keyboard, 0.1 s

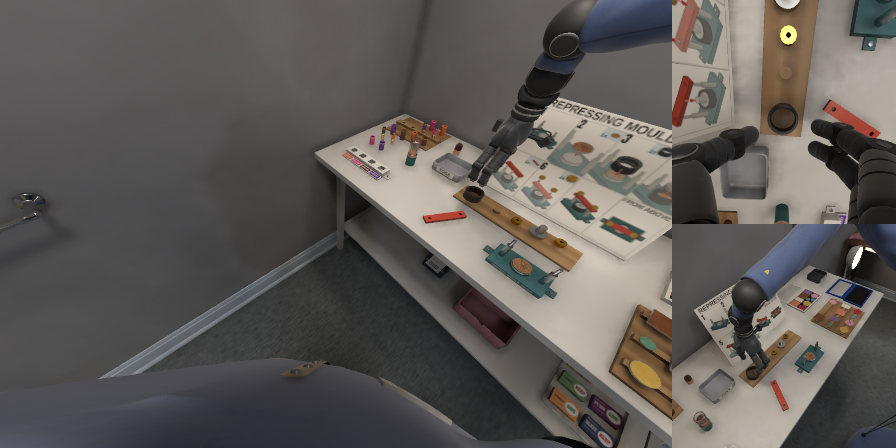R 463 441 556, 0 100 -1, -79 -1 -61, 64, tips 0 -44 171, 15 43 172, -15 43 172. Base. Camera 547, 0 77 63, 100 0 0

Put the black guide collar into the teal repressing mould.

> d1 f10
